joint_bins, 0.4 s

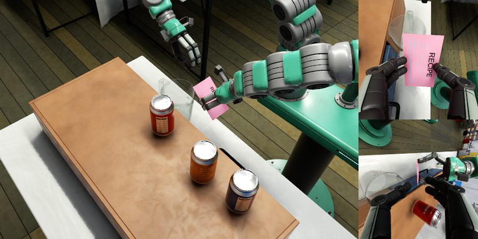R joints 14 6 27 16 -5 38 -112, 447 -380 257, 4 77 -64, 4 64 77, 28, tips 0 -23 146, 12 22 147, -12 22 147. L joints -52 6 17 23 -2 15 32, 456 -272 185, -3 -61 -79, -100 4 0, 53, tips 0 39 146, 12 -31 147, -12 -31 147. Camera 1023 177 973, -43 -45 -78, -73 69 0

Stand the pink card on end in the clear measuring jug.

133 126 133 139 124 116 132 41 128 130 128 128 126 128 128 126 128 127 128 131 128 128 128 124 78 128 128 128 128 128 128 128 128 128
